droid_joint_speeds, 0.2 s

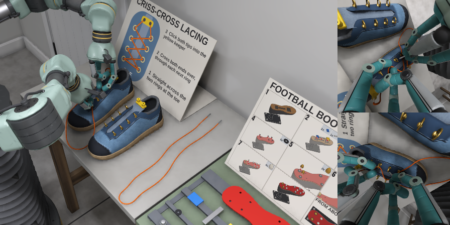R joints 117 29 -112 119 -109 54 61, 484 -13 108, 32 41 -85, -87 -23 -44, 7, tips 0 24 114, 5 1 144, -6 1 144. L joints 104 19 -95 74 -88 100 -125, 527 13 128, -20 -33 -92, -82 -46 35, 21, tips 0 -29 103, 12 -7 147, -12 -7 146. Torso joints 203. Base. Camera 423 -1027 1000, 22 68 -70, 95 -31 0

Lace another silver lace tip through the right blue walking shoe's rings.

[0.00, 0.01, 0.00, 0.00, 0.00, 0.00, 0.00, 0.89, 0.000, 0.000, 0.000, 0.000, 0.000, 0.000, 0.000, 0.000, 0.000, 0.01, -0.02, -0.02, -0.02, -0.01, 0.02, -0.01, 0.85, 0.000, 0.003, -0.005, 0.000, 0.000, 0.000, 0.000, 0.000, 0.000, 0.000, 0.000, 0.000, 0.00]
